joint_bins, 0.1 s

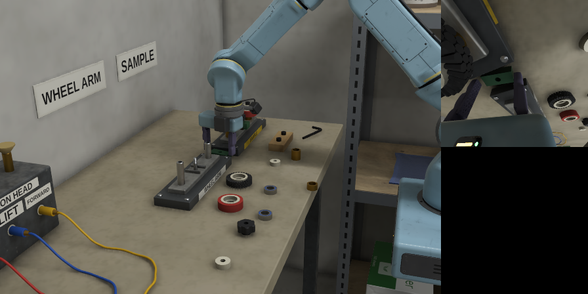R joints 12 38 19 101 -30 51 -74, 578 11 877, 0 0 -100, -97 23 0, 61. Torso joints 468. Camera 190 1119 1337, 33 -87 -36, -94 -34 -3

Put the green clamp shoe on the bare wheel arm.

128 129 128 128 128 127 129 216 128
